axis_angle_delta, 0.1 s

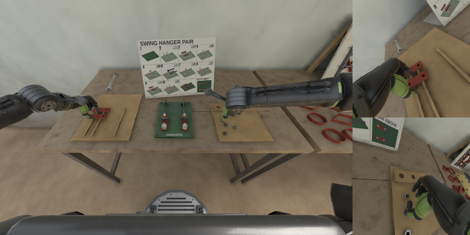R 472 -240 20, -1 0 -100, 82 -58 -1, 15, tips 17 25 106, 17 68 107, 7 43 75, -10 40 66, -22 39 59. L 483 400 35, 3 0 -100, -100 0 -3, 21, tips 15 -21 125, 15 -72 125, 6 -43 74, -10 -40 66, -21 -39 60. Base. Head 0 50. Camera 99 1 463, 64 0 -77, 0 -100 0

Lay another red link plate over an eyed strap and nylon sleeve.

right position: 0.0 0.0 0.0; gripper: 1.5; thumb: 0.0 0.1 0.0; index: 0.0 -0.1 0.0; middle: 0.0 0.0 0.0; ring: 0.0 0.0 -0.1; little: 0.0 0.0 0.0
left position: 0.1 -0.3 -1.1; rotation: 0.85 0.32 -0.42 0.1; gripper: 2.1; thumb: 0.0 0.0 -0.1; index: 0.0 0.0 0.0; middle: 0.0 0.0 0.0; ring: 0.0 0.0 0.0; little: 0.0 0.0 0.0
base: 0.0 0.0 0.0
